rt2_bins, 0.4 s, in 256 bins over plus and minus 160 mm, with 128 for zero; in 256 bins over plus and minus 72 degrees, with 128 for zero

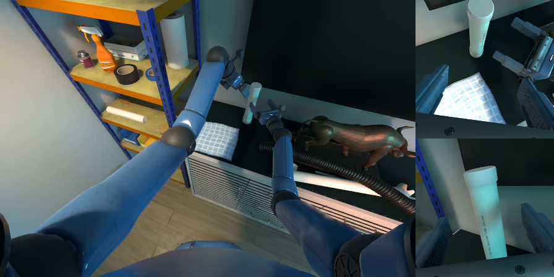R 779 -278 219, 97 26 0, 26 -97 0, 94. L 744 -140 342, 35 -47 -81, -81 -59 0, 94. Camera 105 0 817, 60 0 -80, 0 -100 0

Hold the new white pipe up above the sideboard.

0 129 128 100 128 128 128 0 128 128 128 128 128 128 0
